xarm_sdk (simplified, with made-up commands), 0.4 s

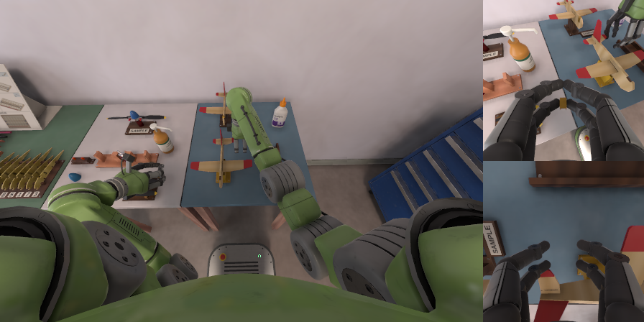R 575 -6 95, 0 -1 -100, -100 -3 0, 41, tips 18 -28 146, 18 29 146, -18 28 147, -18 -30 147. L 392 290 191, 69 -25 -67, -35 -94 0, 0, tips 18 6 146, 18 -7 146, -18 -12 147, -18 11 147. Base. Camera 102 -2 714, 53 -1 -85, -2 -100 0
right.set_servo_cartesian([574.5, -6.2, 94.7, 179.8, -0.3, -88.4])
right.set_gripper_position(278)
right.move_thumb(18.1, -28.4, 146.4)
right.move_index(18.4, 28.8, 146.4)
right.move_middle(-18.4, 28.4, 146.6)
right.move_ring(-18.4, -30.1, 146.5)
left.set_servo_cartesian([391.6, 289.7, 191.0, -179.9, -47.7, -20.4])
left.set_gripper_position(0)
left.move_thumb(18.4, 6.2, 145.5)
left.move_index(18.4, -7.0, 145.7)
left.move_middle(-18.4, -11.7, 147.3)
left.move_ring(-18.4, 11.3, 146.9)
base.move(0.0, 0.0, 0.0)

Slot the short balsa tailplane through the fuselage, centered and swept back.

right.set_servo_cartesian([573.7, 2.6, 94.3, 179.9, -0.1, -88.0])
right.set_gripper_position(280)
right.move_thumb(18.1, -27.9, 146.3)
right.move_index(18.4, 29.0, 146.4)
right.move_middle(-18.4, 28.5, 146.5)
right.move_ring(-18.4, -29.0, 146.3)
left.set_servo_cartesian([391.7, 290.4, 190.8, -180.0, -47.7, -20.3])
left.set_gripper_position(2)
left.move_thumb(18.4, 4.9, 145.0)
left.move_index(18.4, -4.0, 144.1)
left.move_middle(-18.4, -4.0, 144.2)
left.move_ring(-18.4, 3.7, 143.9)
